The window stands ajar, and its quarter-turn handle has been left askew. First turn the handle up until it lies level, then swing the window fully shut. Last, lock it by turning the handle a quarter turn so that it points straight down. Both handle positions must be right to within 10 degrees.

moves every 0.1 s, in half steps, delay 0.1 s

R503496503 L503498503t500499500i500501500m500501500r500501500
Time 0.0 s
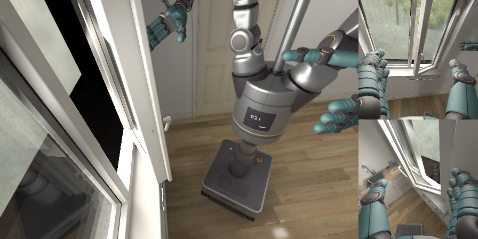C545 R470577469465532412414526544202t500381732i537616735m500616735r463616735e550465493 L576562344401516505503486599202t500620732i537383734m500383734r463383734e697469409

L501498501t500494500i500506500m500506500r500506500
L497498503500500497500t500488500i500512500m500512500r500512500
L485498505501498493500t500489500i500512500m500512500r500512500
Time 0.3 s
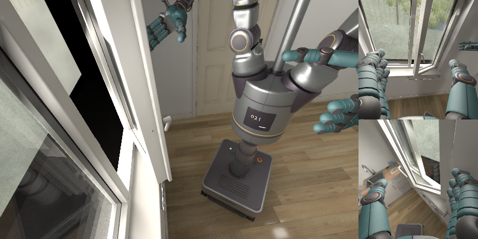C545 R470577469465532412414526544202t500381732i537616735m500616735r463616735e550465493 L576563344401516505503486599199t500615732i537388735m500388735r463388735e697469409

L471500512502496486500t500491500i500511500m500511500r500511500
R503498503 L453506517501494477500t500493500i500511500m500511500r500511500
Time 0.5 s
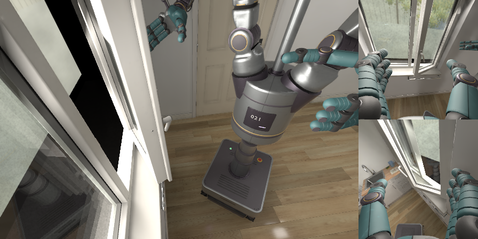C545 R470577469465532412414526544202t500381732i537616735m500616735r463616735e550465493 L574563345402519505502485599183t500607732i537397735m500397735r463397735e697468412

L438508522502494470500t500494500i500511500m500511500r500511500
L429510523502492467500t500494500i500511500m500511500r500511500
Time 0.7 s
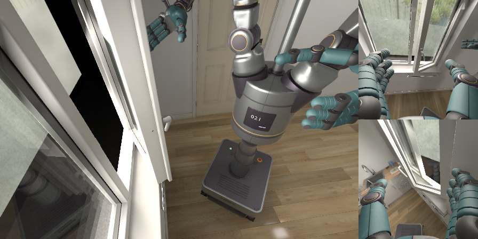C545 R470577469465532412414526544202t500381732i537616735m500616735r463616735e550465493 L568565347404528504499484599171t500603733i537404735m500404735r463404735e698468415

L428514521502492467500t500493500i500511500m500511500r500511500
L430518518502492470500t500492500i500511500m500511500r500511500
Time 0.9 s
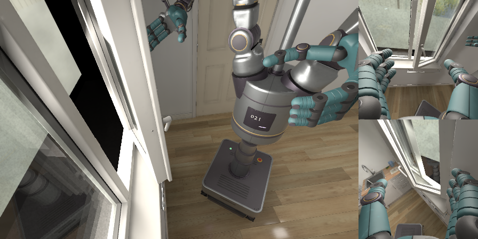C545 R470577470465532412414526544202t500381732i537616735m500616735r463616735e550465493 L560567349408539502495483598161t500600733i537411735m500411735r463411735e697468417

L433520513501492474500t500491499i500511500m500511500r500511500
L437522511501494477500t500491499i500511500m500511500r500511500
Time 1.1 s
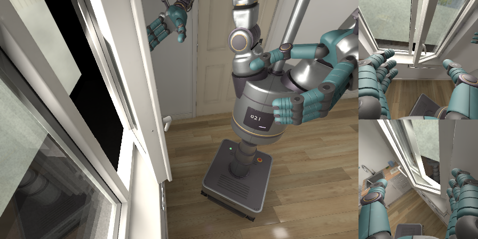C545 R470577469465532412414526544202t500381732i537616735m500616735r463616735e550465493 L553570351413549501491482598149t500595733i537418735m500418735r463418735e696467414

L441524509502496480500t500490499i500512500m500512500r500512500
L441528506502496483500t500490500i500512500m500512500r500512500
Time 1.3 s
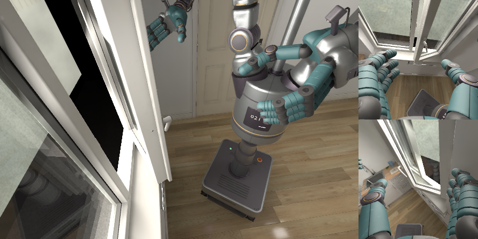C545 R470577469465532412414526544202t500381732i537616735m500616735r463616735e550465493 L546573351418557500488482598137t500589732i537425735m500425735r463425735e693467409

L441534506503496487500t500489500i500512500m500512500r500512500
L434542506504494490500t500489500i500512500m500512500r500512500
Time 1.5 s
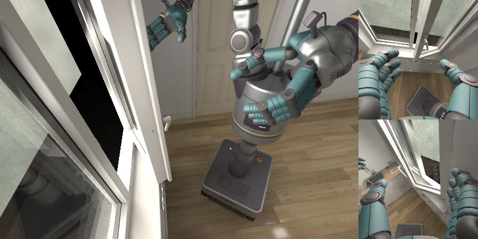C545 R470577469465532412414526544202t500381732i537616735m500616735r463616735e550465493 L540577352421562500485482597123t500584732i537432735m500432735r463432735e689468402

L428554506507494493500t500489500i500512500m500512500r500512500
L423564509510490495500t500489500i500512500m500512500r500512500
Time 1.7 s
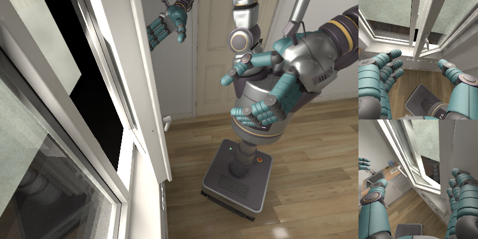C545 R470577469465532412414526544202t500381732i537616735m500616735r463616735e550465493 L532582352424565500483481597109t500577732i537439735m500439735r463439735e683469392

L421572513508486499500t500489500i500512500m500512500r500512500
L429568520507482504500t500488500i500512500m500512500r500512500
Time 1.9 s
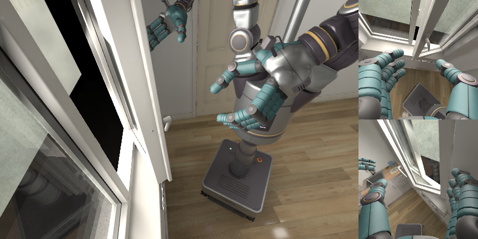C545 R470577469465532412414526544202t500381732i537616735m500616735r463616735e550465493 L524590353426567500479477595096t500571732i537447735m500447735r463447735e674472383

L442560526506480508500t500488500i500511500m500511500r500511500
L455546530505478510500t500488500i500506500m500506500r500506500
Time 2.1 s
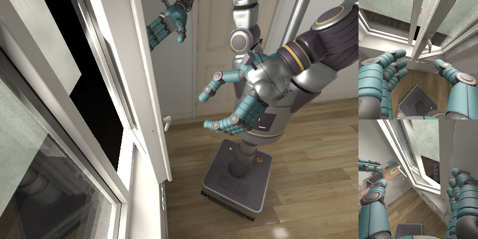C545 R470577469465532412414526544202t500381732i537616735m500616735r463616735e550465493 L517596354425566498475475593085t500566732i537452735m500452735r463452735e671473378

L462536531505476510500t500488500i500503500m500503500r500503500e479574382
R506496500 L465532533504478511500t500488500e464570399
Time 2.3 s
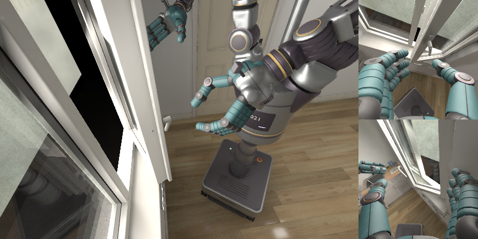C545 R470577470465532412414526544202t500381732i537616735m500616735r463616735e550465493 L511603358424564492467472590071t500557732i537458735m500458735r463458735e667483362

L467530537504478511500t500488500e449566412
L466526542504476511500t500494499i500504499m500504499r500504499e434564423
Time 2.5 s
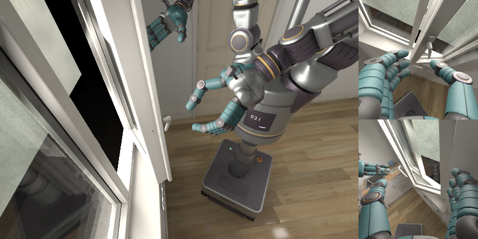C545 R470577469465532412414526544202t500381732i537616735m500616735r463616735e551465493 L507606361423562486460470587063t500550732i537459735m500459735r463459735e662488354

L469524544505476510500t500498500i500501500m500501500r500501500e420556440
L469522544502474510500t500496500i500502500m500502500r500502500e402552454
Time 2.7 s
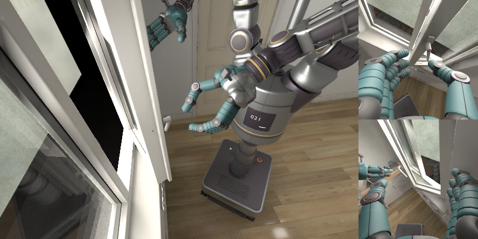C545 R470577469465532412414526544202t500381732i537616735m500616735r463616735e550465493 L503609365423560480453467582057t500546732i537460734m500460734r463460734e653494348

L470520546502474510500t500498500i500499500m500499500r500499500
L472522550503474508500i500499500m500499500r500499500
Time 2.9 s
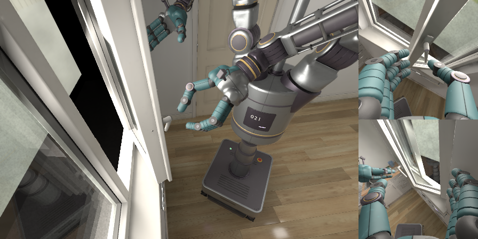C545 R470577469465532412414526544202t500381732i537616735m500616735r463616735e550465493 L501611368423558475448466578057t500545732i537460735m500460735r463460735e648496346

L472518550503474508500
L474516544502474507500
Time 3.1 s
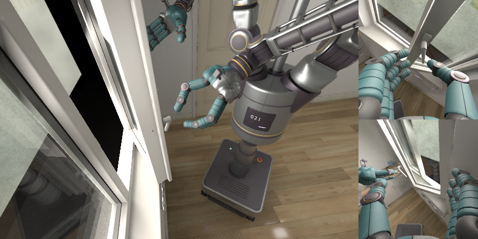C545 R470577469465532412414526544202t500381732i537616735m500616735r463616735e551465493 L497614374424556466441462571056t500544732i537460734m500460734r463460734e630503345

L480514538500478506500
L488510529500484506500
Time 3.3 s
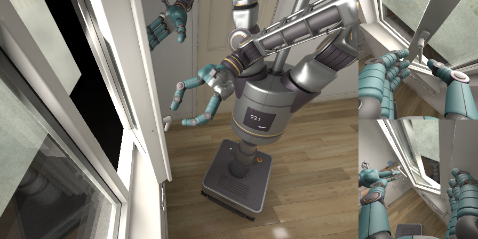C545 R470577469465532412414526544202t500381732i537616735m500616735r463616735e551465493 L494615378426554460435460565056t500544732i537460735m500460735r463460735e619506347

R506496500 L495504517500490503500
L499500507
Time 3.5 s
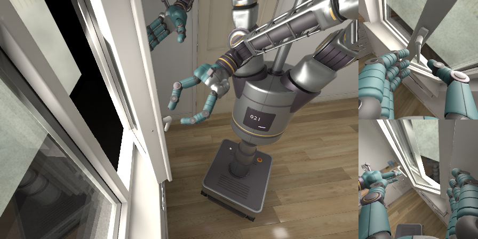C545 R470577470465532412414526544202t500381732i537616735m500616735r463616735e551465493 L492617380428553456432459561056t500544732i537460735m500460735r463460735e613507348

hold
hold
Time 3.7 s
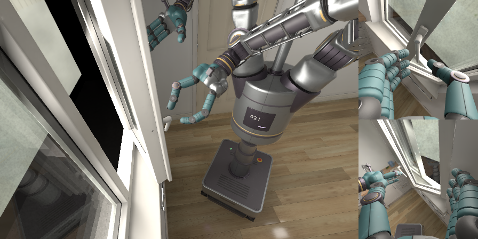C545 R470577469465532412414526544202t500381732i537616735m500616735r463616735e551465493 L492617381428553455432459561056t500544732i537460735m500460735r463460735e613507349

L504496501
hold
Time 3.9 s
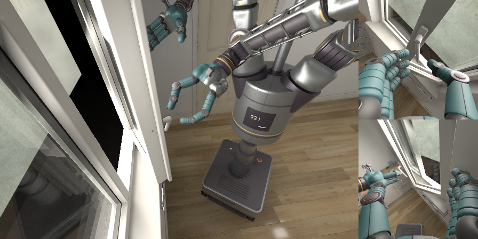C545 R470577469465532412414526544202t500381732i537616735m500616735r463616735e551465493 L492617381428553455432459561056t500544732i537460735m500460735r463460735e613507349

hold
L504496501
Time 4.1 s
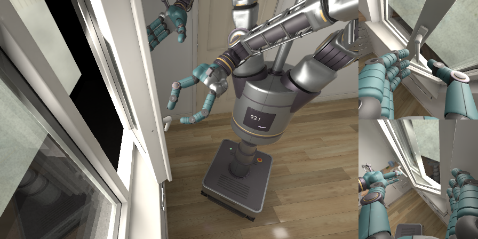C545 R470577469465532412414526544202t500381732i537616735m500616735r463616735e551465493 L492617381428553455432459561056t500544732i537460735m500460735r463460735e613507349

R504496501 L507494501
hold
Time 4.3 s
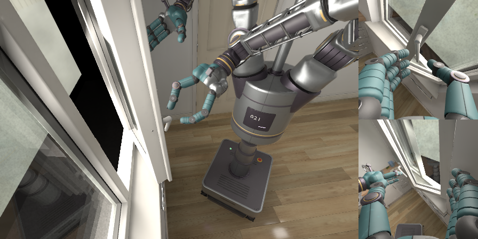C545 R470577469465532412414526544202t500381732i537616735m500616735r463616735e551465493 L492617381428553455432459561056t500544732i537460735m500460735r463460735e613507349

hold
hold
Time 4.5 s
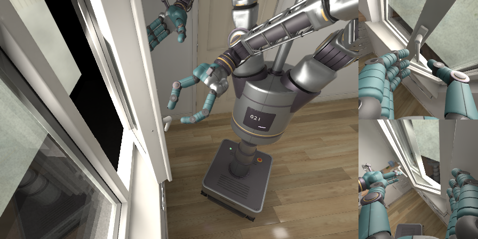C545 R470577469465532412414526544202t500381732i537616735m500616735r463616735e551465493 L492616381428553455432459561056t500544732i537460735m500460735r463460735e613507349

L499500499t500499500i500502500m500502500r500502500
L494506495t500495500i500505500m500505500r500505500e489518488
L485516487e484528485
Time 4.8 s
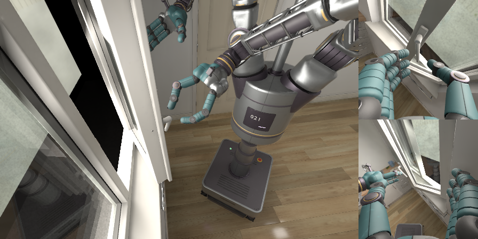C545 R470577469465532412414526544202t500381732i537616735m500616735r463616735e551465493 L492617380428553455432459561055t500543732i537461734m500461734r463461734e612508348

L478522480t500495500i500505500m500505500r500505500
L472524478t500495500i500505500m500505500r500505500
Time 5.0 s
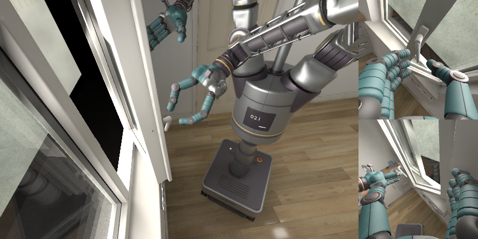C545 R470577469465532412414526544202t500381732i537616735m500616735r463616735e551465493 L489619379428553455432459561047t500540732i537464734m500464734r463464734e611511346

L473522482t500495500i500505500m500505500r500505500
L476518484t500495500i500505500m500505500r500505500
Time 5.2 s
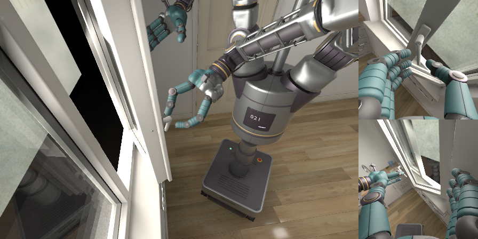C545 R470577469465532412414526544202t500381732i537616735m500616735r463616735e551465493 L486622376428553455432459561042t500537732i537467734m500467734r463467734e609514345

L481514488t500496500i500505500m500505500r500505500
L488506492499502501500t500496500i500505500m500505500r500505500
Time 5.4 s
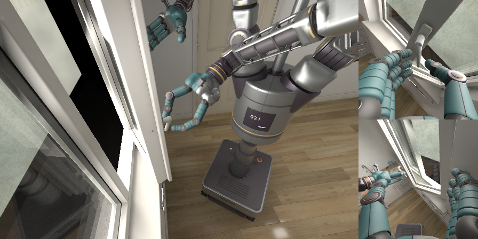C545 R470577469465532412414526544202t500381732i537616735m500616735r463616735e551465493 L483625375428554455432459561036t500534732i537470734m500470734r463470734e607516345

L496500496t500496500i500505500m500505500r500505500
Lt500496500i500505500m500505500r500505500
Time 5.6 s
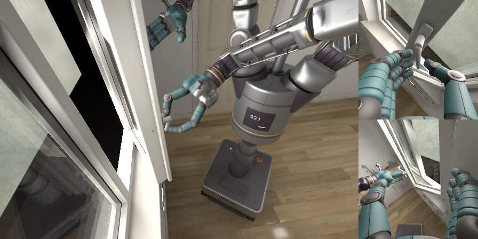C545 R470577469465532412414526544202t500381732i537616735m500616735r463616735e551465493 L482625374428553455432459561032t500533732i537472734m500472734r463472734e607516345

Lt500496500i500505500m500505500r500505500
Lt500496500i500505500m500505500r500505500
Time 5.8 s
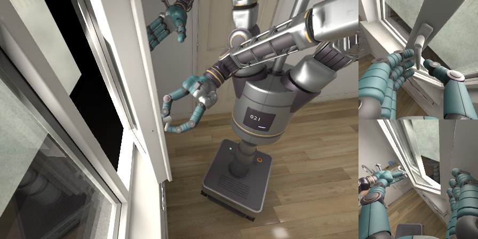C545 R470577469465532412414526544202t500381732i537616735m500616735r463616735e551465493 L481625374428553455432459561025t500530732i537476734m500476734r463476734e607517345

Lt500496500i500505500m500505500r500505500
Lt500496500i500505500m500505500r500505500
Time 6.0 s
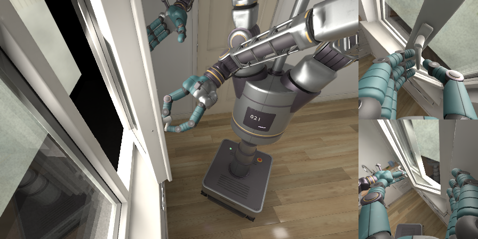C545 R470577469465532412414526544202t500381732i537616735m500616735r463616735e551465493 L481625374428553455432459561020t500527732i537479734m500479734r463479734e607517345

Lt500496500i500505500m500505500r500505500
Lt500496500i500505500m500499500r500505500
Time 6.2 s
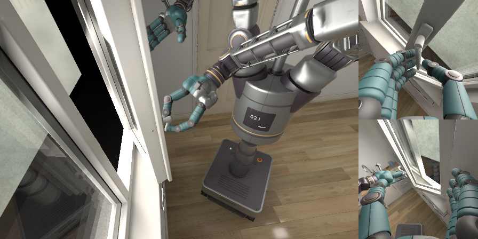C545 R470577469465532412414526544202t500381732i537616735m500616735r463616735e551465493 L482625374428553455432459561016t500525732i537482735m500481735r463482735e607517344

Lt500496500i500505500m500499499r500505500
Lt500496500i500505500r500505500
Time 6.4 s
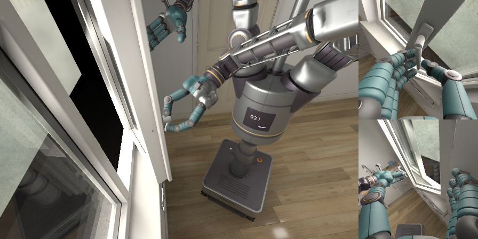C545 R470577469465532412414526544202t500381732i537616735m500616735r463616735e551465493 L482625374428553455432459561014t500523732i537485735m500481735r463485735e607517344

Lt500501500i500500499r500505500
L503496503503500503500t500496498i500503498m500503499r500502499
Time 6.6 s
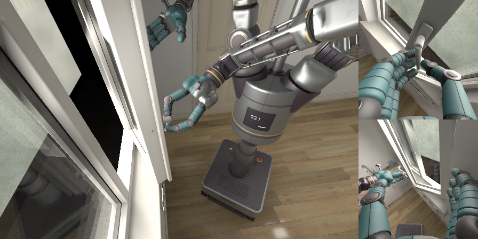C545 R470577469465532412414526544202t500381732i537616735m500616735r463616735e551465493 L481625374428553456432459561013t500522732i537486735m500480734r463488735e607517345

L500494506509500505500t500486494i500508496m500509497r500505497
L498488511516500512500t500477490i500513495m500513496r500509495
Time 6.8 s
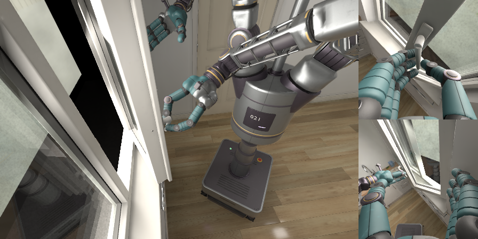C545 R470577469465532412414526544202t500381732i537616735m500616735r463616735e551465493 L481625374427553456433458560012t500521731i537486734m500480734r463490734e608517343

L495484517525500517500t500477489i500515494m500515494r500510495
L493480520528500520500t500482492i500516494m500519493
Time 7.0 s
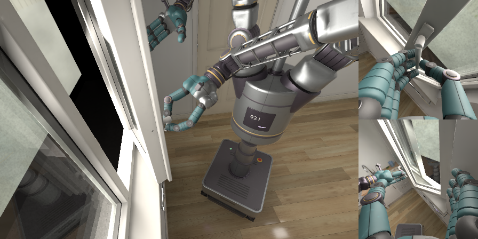C545 R470577469465532412414526544202t500381732i537616735m500616735r463616735e551465493 L481625375426553459434451557008t500514728i537485735m500478735r463496731e611519340

L490476523530502521500t500486494i500518493m500523492
L486474528530504524500t500490496m500525491r500501500e538548451
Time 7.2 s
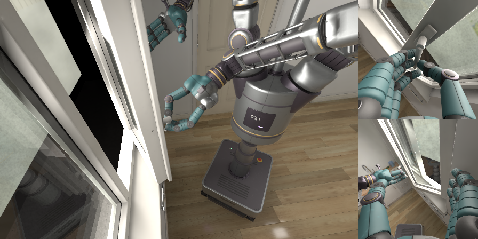C545 R470577469465532412414526544202t500381732i537616735m500616735r463616735e550465493 L481624375423553464436441550006t500508726i537485735m500474736r463500729e615522336

L485470526528504525500t500492496m500526490e539556449
L486468525528504525500t500493497
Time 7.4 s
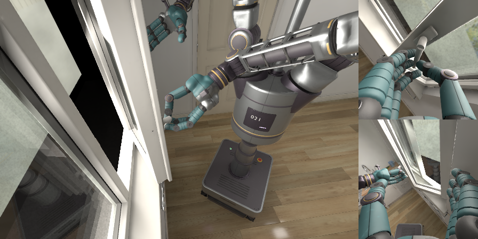C545 R470577469465532412414526544202t500381732i537616735m500616735r463616735e550465493 L480622377419551470441431542005t500507726i537484736m500474736r463500729e619527331

L487466523528504525500i500519491
L487462523530504526500t500489495i500517493m500521493
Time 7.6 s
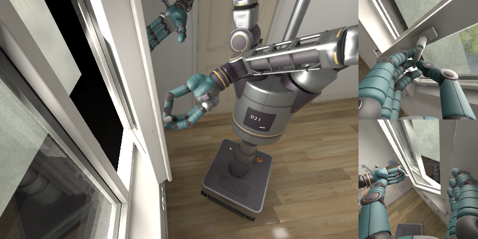C545 R470577469465532412414526544202t500381732i537616735m500616735r463616735e550465493 L479620378416548476446423534005t500507726i537484736m500474736r463500729e623532327

L489460522530504526500
L491460519527504527500i500518492
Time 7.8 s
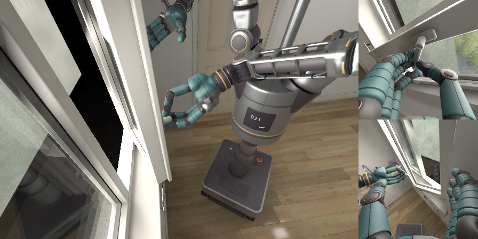C545 R470577469465532412414526544202t500381732i537616735m500616735r463616735e550465493 L478618380412545481452416524004t500506726i537483736m500474736r463500729e628539323

L491460516527502527500t500491495
L494458513527502527500
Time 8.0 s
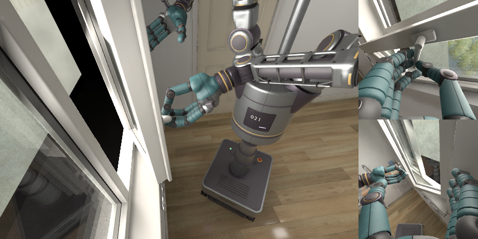C545 R470577469465532412414526544202t500381732i537616735m500616735r463616735e550465493 L477615381409540486458410514003t500505725i537482737m500473737r463500729e632547319

L495456512527502527500
L496458510526502525500
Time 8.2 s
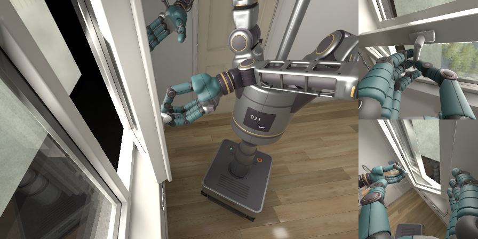C545 R470577469465532412414526544202t500381732i537616735m500616735r463616735e550465493 L477613381407535490465407504002t500504724i537481737m500473737r463500729e636556315

L496458507524502524500
L498462506517502520500t500494497
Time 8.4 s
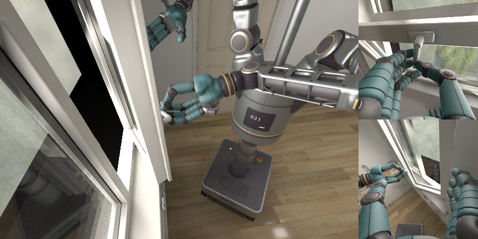C545 R470577469465532412414526544202t500381732i537616735m500616735r463616735e550465493 L477610382405530493471405493002t500503724i537481737m500473737r463500729e640565313

L497468503510502516500
L490474499501504511500
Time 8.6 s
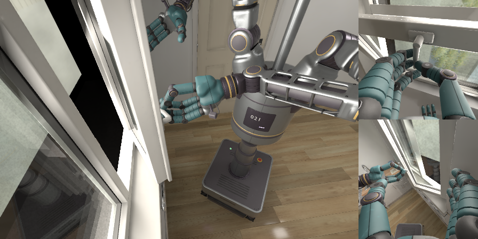C545 R470577469465532412414526544202t500381732i537616735m500616735r463616735e550465493 L477608382403526496475404487001t500503723i537480737m500473737r463500729e643570312

L481478491496506507500
L468480482496510504500
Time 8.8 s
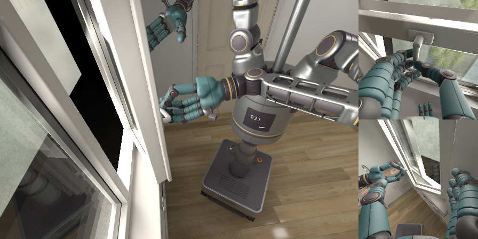C545 R470577469465532412414526544202t500381732i537616735m500616735r463616735e550465493 L476608381403524497477404486001t500503723i537480737m500474737r463500729e644572311

L457480473496516504500m500522492
L448480468496520504500
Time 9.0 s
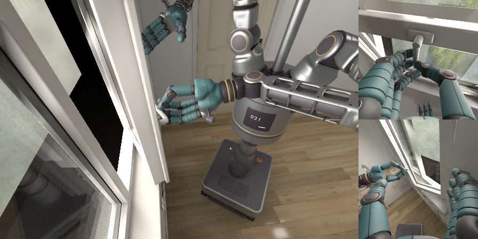C545 R470577469465532412414526544202t500381732i537616735m500616735r463616735e550465493 L473608378403524501476404486001t500503723i537480737m500474737r463500729e646571311

L443482465496522504500
L438482467496520504500
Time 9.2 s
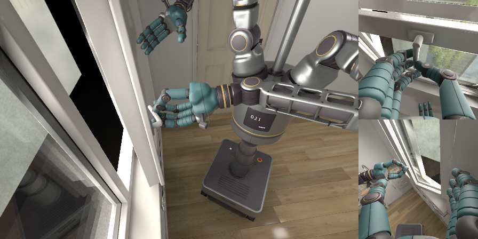C545 R470577469465532412414526544202t500381732i537616735m500616735r463616735e550465493 L467608374403523509476404488000t500503723i537480737m500474736r463500729e646570311

L437482471496520504500
L440482477497520503500
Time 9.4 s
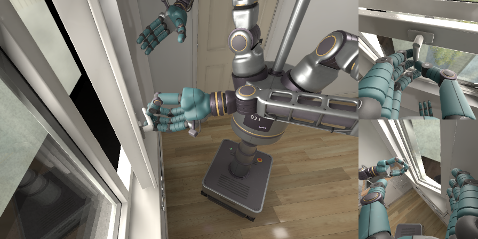C545 R470577469465532412414526544202t500381732i537616735m500616735r463616735e550465493 L461608370404523517476404490000t500503723i537480737m500474736r463500729e644568312

L442484481497518503500
L442484484497516503500
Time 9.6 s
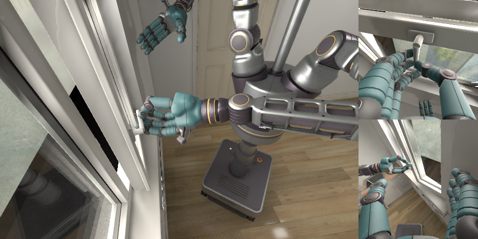C545 R470577469465532412414526544202t500381732i537616735m500616735r463616735e550465493 L455608367406522525475404492000t500503723i537481737m500474736r463500729e640566313

L444484488496514502500
L448484492496512502500
